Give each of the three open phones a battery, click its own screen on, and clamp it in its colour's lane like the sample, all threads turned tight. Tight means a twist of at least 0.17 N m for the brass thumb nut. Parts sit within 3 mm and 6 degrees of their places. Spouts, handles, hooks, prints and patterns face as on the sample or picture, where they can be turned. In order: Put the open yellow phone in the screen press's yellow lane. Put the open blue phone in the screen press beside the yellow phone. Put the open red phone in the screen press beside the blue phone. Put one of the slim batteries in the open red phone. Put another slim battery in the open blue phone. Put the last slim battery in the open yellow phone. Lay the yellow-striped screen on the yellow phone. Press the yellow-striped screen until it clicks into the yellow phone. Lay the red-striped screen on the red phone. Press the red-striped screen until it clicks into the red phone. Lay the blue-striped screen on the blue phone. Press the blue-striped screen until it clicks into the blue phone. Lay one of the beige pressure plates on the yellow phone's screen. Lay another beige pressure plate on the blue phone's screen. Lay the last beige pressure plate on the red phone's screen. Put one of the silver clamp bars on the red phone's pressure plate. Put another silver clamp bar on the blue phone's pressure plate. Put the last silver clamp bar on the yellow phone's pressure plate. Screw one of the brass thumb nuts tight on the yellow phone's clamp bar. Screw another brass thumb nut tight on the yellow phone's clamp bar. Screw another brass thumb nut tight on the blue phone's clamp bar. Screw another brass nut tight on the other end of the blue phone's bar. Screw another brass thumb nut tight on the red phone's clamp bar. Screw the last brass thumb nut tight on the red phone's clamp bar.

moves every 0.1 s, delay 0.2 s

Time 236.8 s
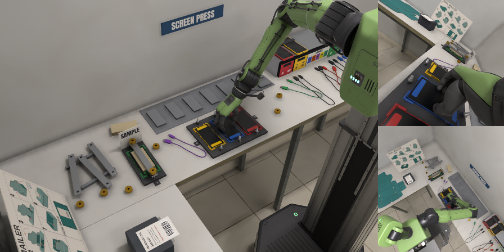C545 R537778526500600500414500450034t514521625i524570625m506571625r490540566e594673567

R502508503501501501500
Rt502500500i500505501
Rt503499500i501506501m500503501
hold
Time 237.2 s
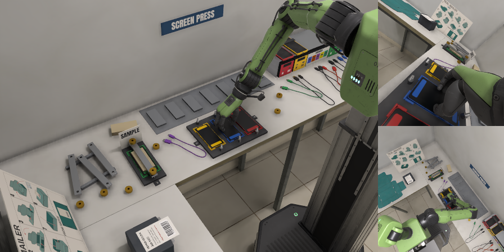C545 R537778526499600501414500450036t513521624i523570624m507572624r490540566e595674567

Rt504499501i501507502m500503502
R501507504t503502501i501503501m500501501r500500499
R500504504500500499500t502502501i500502501m500500501r500500498
R498499504500501498500r500500497
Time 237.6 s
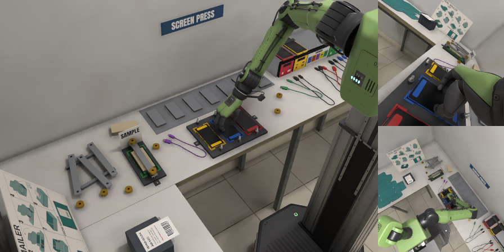C545 R537778526499600501414500450036t513521623i523571625m507573625r490540566e594674567

R491491504502505496500t502502500i500501500m500499500
R483482504504509495500t501498500i500501500m499500500r500500502
R475481504504512498500t500498500
R471486506504514502500r500500502
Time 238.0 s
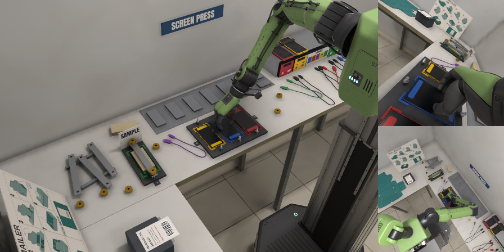C545 R534775527504600503411505454035t515523624i523572625m507573625r490540564e590670568

R470490510504515505500
R471492512503515506500t500495500i500505500m500505500
R473494513502515506500t500488500i500512500m501512500
R476496514501515506500t500489500
